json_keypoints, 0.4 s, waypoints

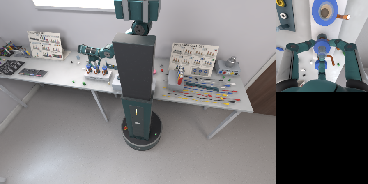R 195 489 124, 0 0 -100, -90 43 0, 43, tips 0 -30 152, 26 15 152, -26 15 152. Base. Camera -699 -157 986, 60 16 -79, 21 -98 -3
{"arm": {"points": [195.5, 489.9, 244.1, 223.5, 475.6, 124.0, 166.5, 503.1, 124.1], "thumb": [0.0, -30.0, 152.4], "index": [26.0, 15.0, 152.0], "middle": [-25.8, 14.9, 152.2]}, "base": [0.0, 0.0, 0.000]}

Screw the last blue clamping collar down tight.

{"arm": {"points": [195.6, 490.0, 244.9, 212.3, 471.5, 125.1, 179.7, 507.1, 124.7], "thumb": [0.0, -19.7, 148.9], "index": [14.0, 8.6, 147.7], "middle": [-13.8, 7.9, 147.2]}}
